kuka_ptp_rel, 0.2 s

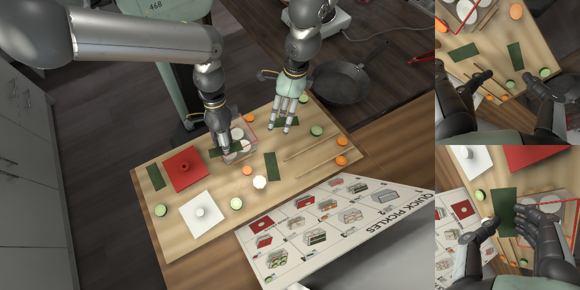R joints 109 8 -119 115 -68 -12 27, 491 -43 145, 35 -8 -93, -91 20 -36, 23, tips 0 -21 145, 23 20 147, 0 20 146, -23 20 147. L joints 111 38 -118 117 -70 8 121, 467 188 167, -1 0 -100, -70 71 1, 52, tips 0 36 145, 23 -102 129, 0 -34 147, -23 -102 129. Torso joints 806. Base. Camera 777 -138 761, -43 11 -90, 44 89 -10

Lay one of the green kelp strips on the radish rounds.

R: PTP_REL {A1 -0.26, A2 -4.05, A3 0.99, A4 1.64, A5 0.09, A6 -3.39, A7 -1.73}
R: GRIP(8.1)
L: PTP_REL {A1 -0.03, A2 -0.10, A3 0.03, A4 -0.09, A5 -0.02, A6 0.04, A7 0.01}
L: GRIP(53.3)
